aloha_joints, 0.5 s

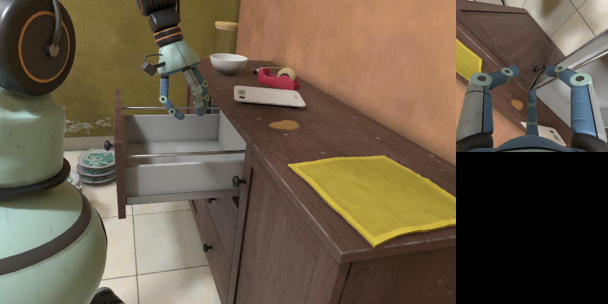R joints -28 14 128 -47 41 -4, 344 78 854, 16 -37 -91, 36 88 -30, 52, tips 0 -34 147, 29 17 147, -30 17 147. Torso joints 193. Camera -176 -478 1115, 69 59 -43, 68 -73 9
[-0.482, 0.238, 2.232, -0.815, 0.721, -0.070, 0.36, 0.000, -0.034, 0.147, 0.029, 0.017, 0.147, -0.030, 0.017, 0.147, 0.193]

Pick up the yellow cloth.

[-0.004, 0.223, 2.129, -0.293, 0.576, -0.748, 0.36, 0.000, -0.034, 0.147, 0.029, 0.017, 0.147, -0.029, 0.017, 0.147, 0.193]
